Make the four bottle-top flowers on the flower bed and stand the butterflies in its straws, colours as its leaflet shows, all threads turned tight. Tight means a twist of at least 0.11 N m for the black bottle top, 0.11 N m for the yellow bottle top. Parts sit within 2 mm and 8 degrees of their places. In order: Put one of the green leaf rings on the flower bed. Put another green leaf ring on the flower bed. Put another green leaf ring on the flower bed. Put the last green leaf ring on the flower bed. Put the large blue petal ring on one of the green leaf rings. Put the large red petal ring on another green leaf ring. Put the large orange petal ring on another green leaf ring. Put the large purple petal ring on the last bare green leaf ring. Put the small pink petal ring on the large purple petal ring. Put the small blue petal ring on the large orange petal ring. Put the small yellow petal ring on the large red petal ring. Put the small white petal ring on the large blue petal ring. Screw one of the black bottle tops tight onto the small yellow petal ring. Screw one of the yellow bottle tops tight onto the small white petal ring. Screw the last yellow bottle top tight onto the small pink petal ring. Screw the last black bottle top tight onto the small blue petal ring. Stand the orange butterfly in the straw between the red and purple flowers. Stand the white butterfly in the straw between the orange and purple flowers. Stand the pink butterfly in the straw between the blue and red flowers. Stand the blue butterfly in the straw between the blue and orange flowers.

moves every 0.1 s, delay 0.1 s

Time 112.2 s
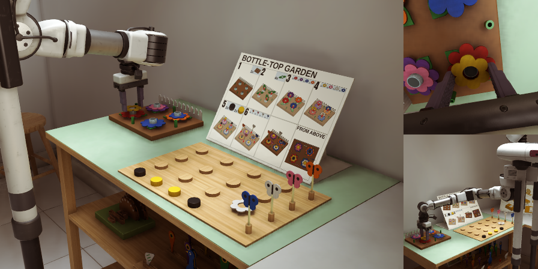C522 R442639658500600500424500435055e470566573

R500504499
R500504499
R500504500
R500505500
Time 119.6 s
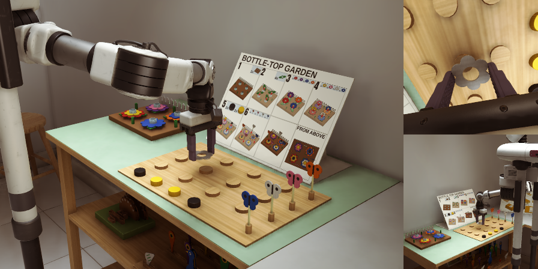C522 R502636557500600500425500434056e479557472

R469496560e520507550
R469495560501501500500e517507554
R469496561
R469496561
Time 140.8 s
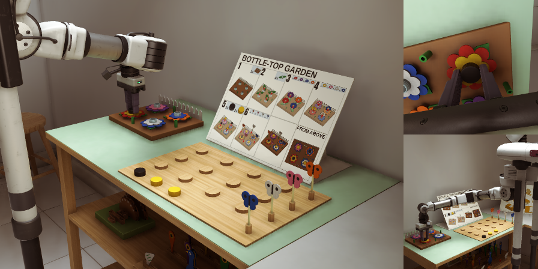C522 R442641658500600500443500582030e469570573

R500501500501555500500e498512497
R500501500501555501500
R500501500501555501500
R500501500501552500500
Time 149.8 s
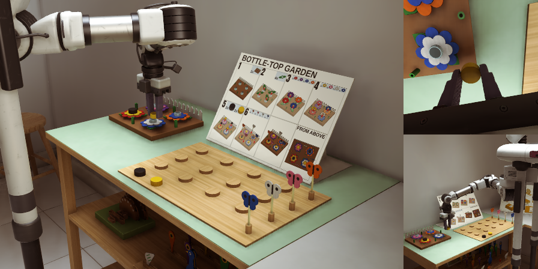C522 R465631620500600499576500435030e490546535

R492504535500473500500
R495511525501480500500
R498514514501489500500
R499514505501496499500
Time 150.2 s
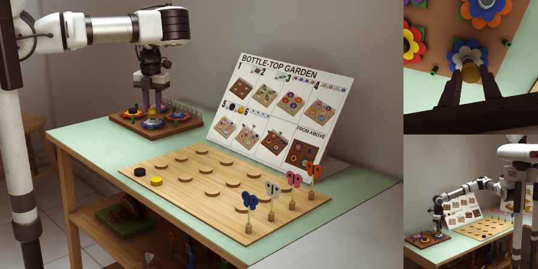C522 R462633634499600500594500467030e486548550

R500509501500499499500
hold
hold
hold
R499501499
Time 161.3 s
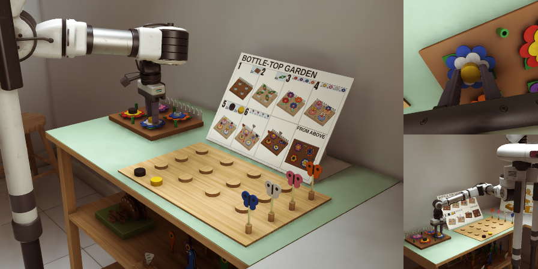C522 R462641635500600501456499590030e485560549

R500501500501555501500
R500501500501555501500
R500501500500552500500
R500500500500533500505
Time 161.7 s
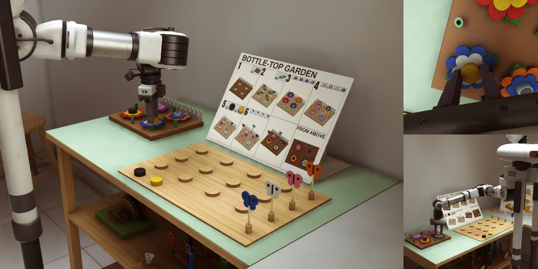C522 R462641635500600501536499593031e485563549

R500500500500512500500
hold
R500500500500501500500
hold
hold
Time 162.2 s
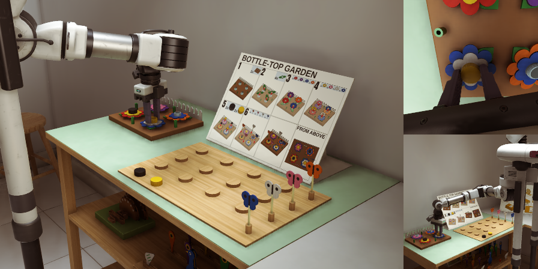C522 R462641635500600500561500579030e485564549

R500500500500501500510
R500500500500501500509
hold
hold
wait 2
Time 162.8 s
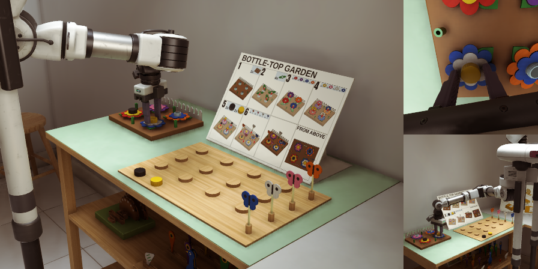C522 R462641635500600500561500579039e485564549

R500497500
R500490499
R501484494500496500500
R501482486500490500500
R503486473500482500500
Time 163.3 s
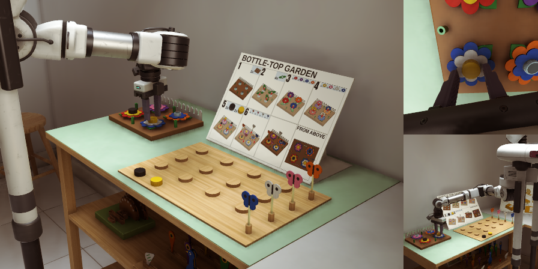C522 R462637634500600501560500580039e486562548

R506494459499474500500
R507499449499468500503
R507500444499464500500
R507501442499462500500
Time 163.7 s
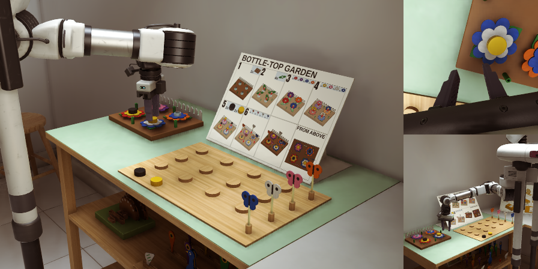C522 R464633617500600501527499596039e490558532

R508501442499462500500
R508501442499463500500
R507501442498462500500e494488444
R507500442498462500500
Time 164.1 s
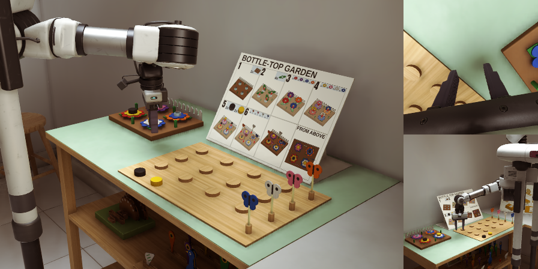C522 R467633592500600501471499596042e492552508

R507500442499462500500
R507501441499462501500
R508500441499462500500
R507500443499463500500e472477448
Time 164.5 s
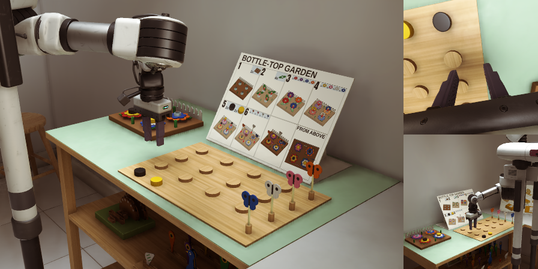C522 R470633567500600501424499565042e485544483

R507500444499464500500e468478452
R506503450499468500500e470480462
R505509461499474500500e478488475
R503515475499483501500e488500486
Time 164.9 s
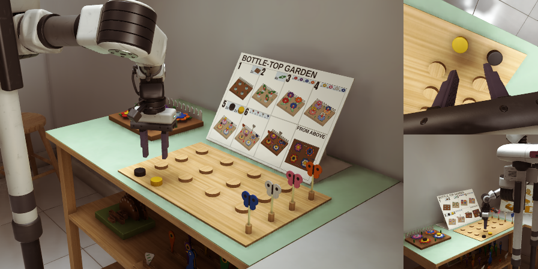C522 R473634544500600501402500518042e472535462

R502517489499492500500
R501513497
R500506500500500500500
hold
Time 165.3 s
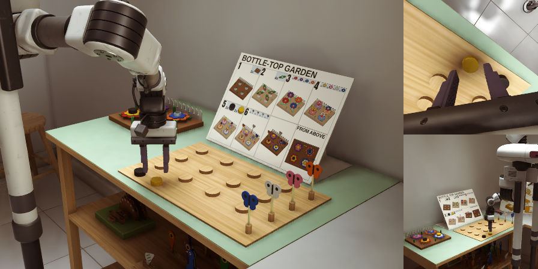C522 R474640537500600500400500501042e470536459

hold
R500506499
R500513499
R500516499
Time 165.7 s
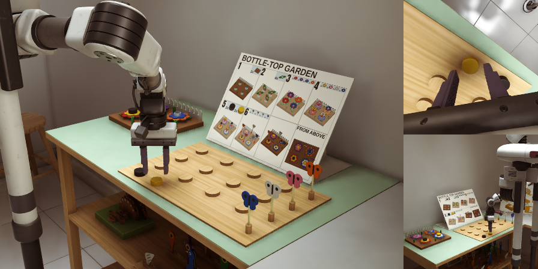C522 R474641537500600500400500502042e470537459

R500515499
R500510500
R500504500500500500485
hold
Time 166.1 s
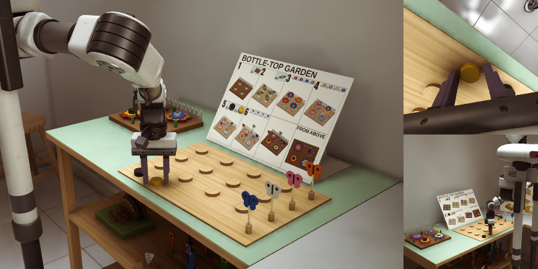C522 R474647537500600500400500502042e471541459

hold
hold
R500499500
R500493501
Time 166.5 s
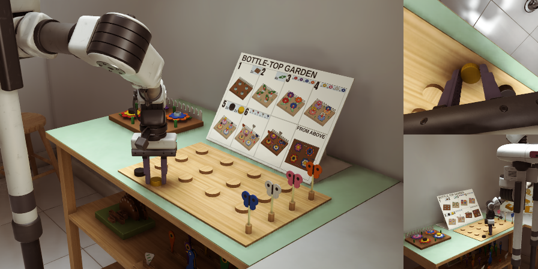C522 R474647537500600500400500502030e471542459

R500486503500499500500
R499481511500494500500
R498479523500488500500
R497485540500479500500
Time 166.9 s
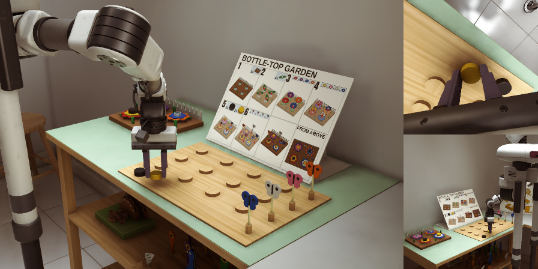C522 R474642539500600500400500498031e471538460

R496492555500472500500
R495496563500469500500
R495496565500467500500
R494496565500467500500
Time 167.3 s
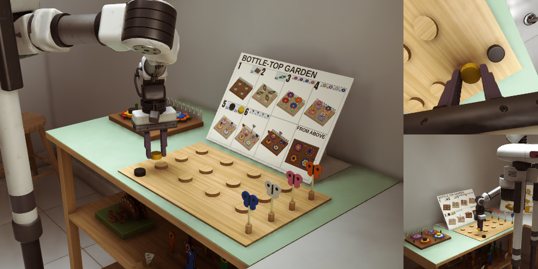C522 R472638560500600500408500461031e484537480

R494495565500467500500
R494495565501466500500e511509560
R495495566501466499500
R495495565500467499500
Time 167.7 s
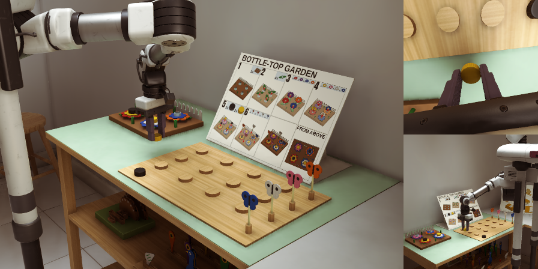C522 R470636588499600500439499421031e491540509

R494495565500467500500
R494495564500467500500
R494495565501466500500
R494495565501466499500
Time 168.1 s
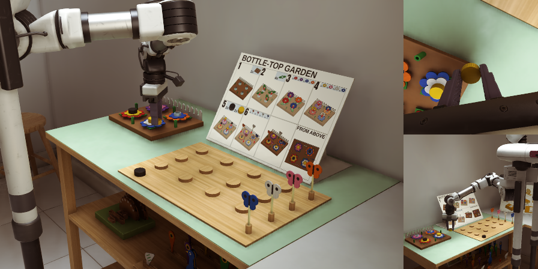C522 R467634616499600499485499401031e490543535

R495495565501467499500
R495495565500467499500
R495495564500466499500
R495494564501467499500
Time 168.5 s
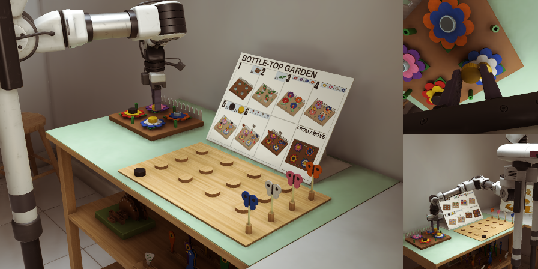C522 R464632644499600499535500406031e482547560

R495496561501469499500
R496502550500474499500
R497510536500481499500
R500514520501489499500
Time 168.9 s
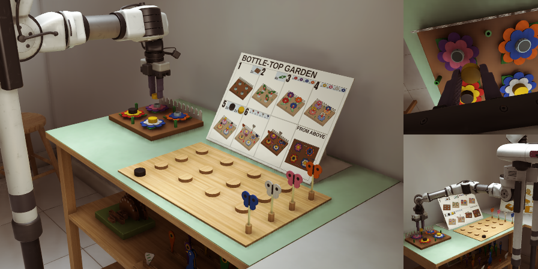C522 R462631670499600499573500431031e465552582

R502515508
R503509502
R501503500
R501500500500500500500
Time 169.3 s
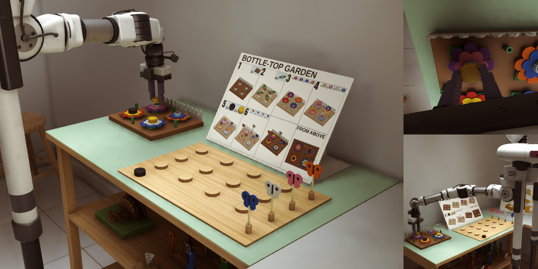C522 R462637675500600500579500439031e458557587

hold
hold
hold
R500502499
R500504499
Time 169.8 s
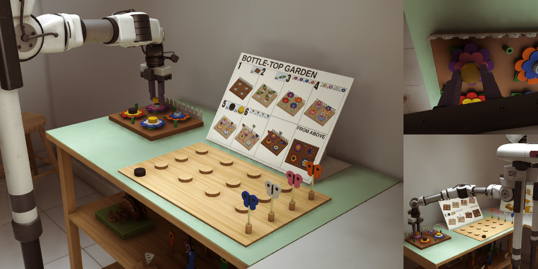C522 R462637675500600500579500439031e458557587

R500505499
R500505499
R500505500
R500504500
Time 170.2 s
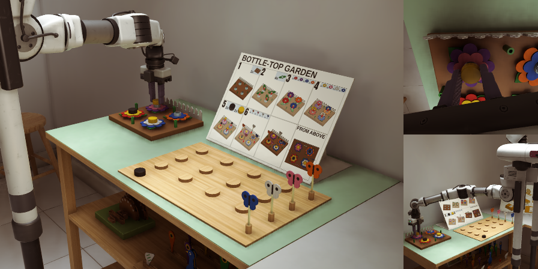C522 R462639675500600500579500439031e458558587

R499503500
R500503500
R500502500
R500502500
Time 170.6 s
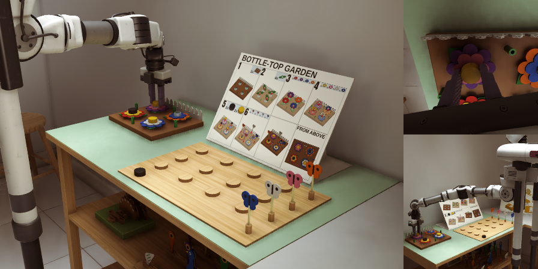C522 R462640675500600500579500439031e458559587

hold
R500500500
hold
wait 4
R500500500500521500500
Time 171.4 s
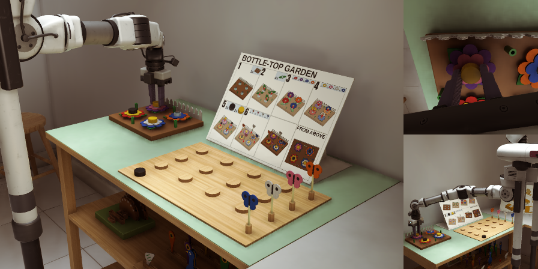C522 R462640675500600500579500439031e458559587

R500500500501543500500
R500500500501551500500
R500500500501551501500
R500500500501551501500
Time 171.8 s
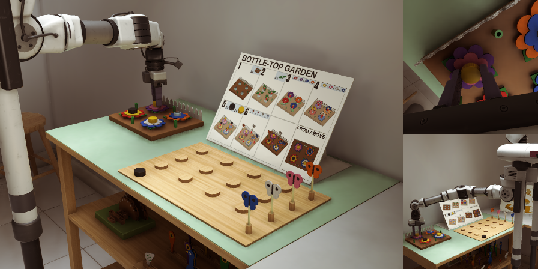C522 R462641675500600500530500405031e458558588

R500500500502551501500
R500500501502552501500
R500500501502552501500
R500500501502551500500
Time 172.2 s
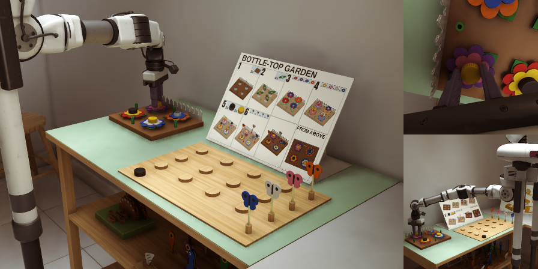C522 R462641675500600500455500411031e458558588

R500500501502551500500
R500500501502552500500
R500500501501552500500
R500500501501551500500
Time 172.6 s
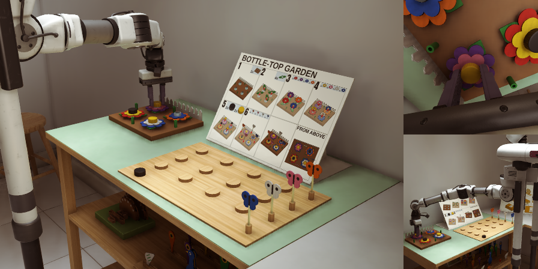C522 R462641674500600500405500468031e458558587

R500500501502551500500
R501500501502552501500
R501500501501552501500
R501500501501551501500
